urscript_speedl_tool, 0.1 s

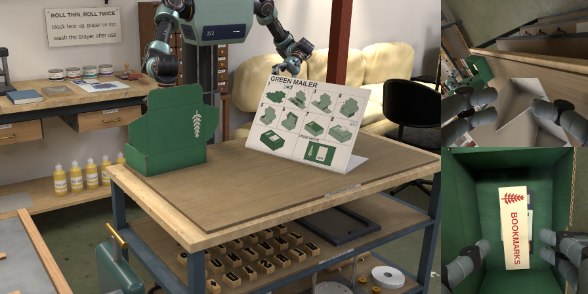R -188 511 1585, -5 100 -4, -57 0 82, 55, tips 0 -37 146, 12 35 147, -12 36 147. L 266 442 2091, -52 58 -63, 72 70 5, 34, tips 0 26 129, 12 -25 130, -12 -25 130. Base. Camera 636, 0 33 94, 100 0 0

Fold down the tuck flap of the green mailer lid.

speedl(in_tool([-0.001, 0.000, -0.017, 0.00, 0.00, 0.00]), a=5) # right
rq_move(143) # right
set_thumb([0.000, 0.000, 0.000]) # right
set_index([0.000, 0.000, 0.000]) # right
set_middle([0.000, 0.000, 0.000]) # right
speedl(in_tool([0.000, 0.000, 0.000, 0.00, 0.00, 0.00]), a=5) # left
rq_move(186) # left
set_thumb([0.000, 0.000, 0.000]) # left
set_index([0.000, 0.000, 0.000]) # left
set_middle([0.000, 0.000, 0.000]) # left
set_base([0.000, 0.000, 0.00])
